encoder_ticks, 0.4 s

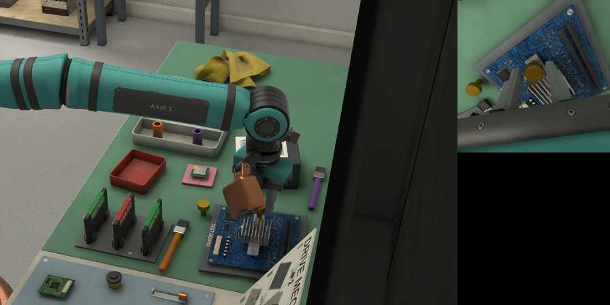R joints -16 21 77 0 81 120, 839 222 64, 0 0 -100, 97 -24 0, 33. Camera 1078 -896 1056, -21 77 -60, 96 29 3
1866,2287,2925,2046,2975,3414,33

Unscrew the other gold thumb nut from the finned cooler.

1866,2289,2924,2047,2978,3393,0
